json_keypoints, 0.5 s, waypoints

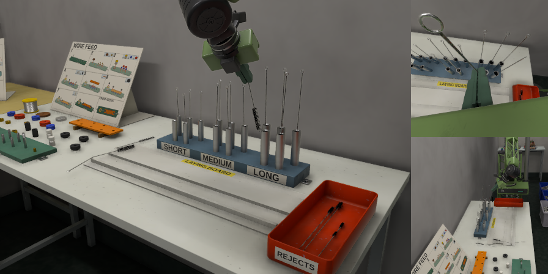R 767 -103 1025, 2 -72 -70, -92 -28 26, 0. Base. Camera 292 669 1206, 58 -74 -33, -79 -62 -1
{"arm": {"points": [764.4, -16.6, 1109.0, 776.1, -99.7, 1022.6, 757.4, -105.4, 1027.9]}, "base": [0.0, 0.0, 0.000]}

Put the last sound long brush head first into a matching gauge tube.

{"arm": {"points": [732.9, -55.7, 1123.1, 744.4, -140.5, 1038.4, 724.4, -140.8, 1038.4]}}
